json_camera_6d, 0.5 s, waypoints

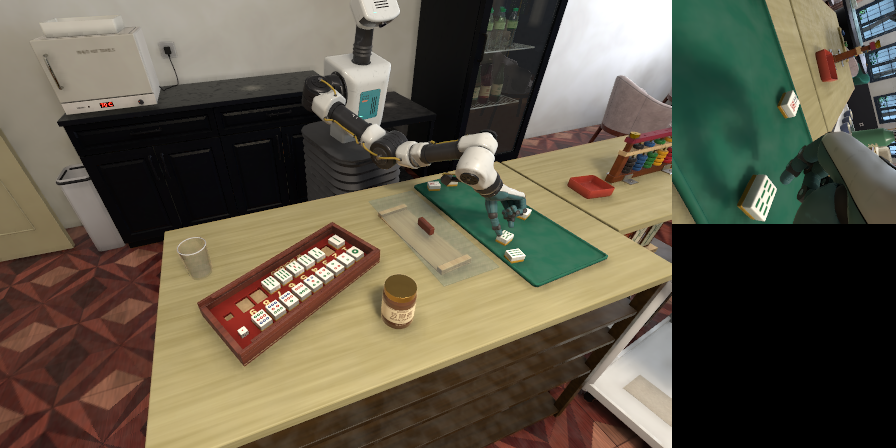R 457 9 905, 28 93 22, 78 -36 51, 28, tips 15 17 124, 15 76 126, 6 44 74, -10 40 66, -22 39 60. Base. Camera 611, -3 -80 -60
{"arm": {"position": [0.457, 0.009, 0.905], "rotation": [-0.553, -0.033, 0.832, 0.784, -0.359, 0.506], "gripper": 0.028, "thumb": [0.015, 0.017, 0.124], "index": [0.015, 0.076, 0.126], "middle": [0.006, 0.044, 0.074], "ring": [-0.010, 0.040, 0.066], "little": [-0.022, 0.039, 0.060]}, "base": [0.000, 0.000, 0.000]}

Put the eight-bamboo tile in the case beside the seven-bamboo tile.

{"arm": {"position": [0.466, 0.011, 0.910], "rotation": [-0.561, -0.017, 0.828, 0.778, -0.354, 0.519], "gripper": 0.028, "thumb": [0.015, 0.017, 0.124], "index": [0.015, 0.076, 0.126], "middle": [0.006, 0.044, 0.074], "ring": [-0.010, 0.040, 0.066], "little": [-0.021, 0.039, 0.059]}, "base": [0.000, 0.000, 0.000]}
